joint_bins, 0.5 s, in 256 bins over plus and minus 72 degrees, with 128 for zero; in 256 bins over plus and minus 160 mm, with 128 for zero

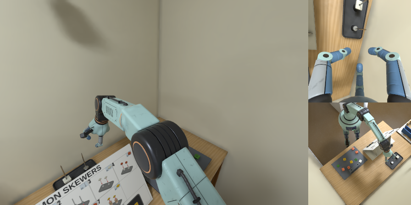R joints -25 49 49 13 56 0, 661 365 234, 24 35 -90, 90 26 35, 49, tips 0 -32 147, 28 16 146, -28 16 147. Torso joints 317. Base. Camera 58 191 738, 87 -19 -47, -21 -98 0

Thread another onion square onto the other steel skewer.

147 131 116 137 149 77 87 128 128 128 128 128 128 128 128 128 128 128 128 128
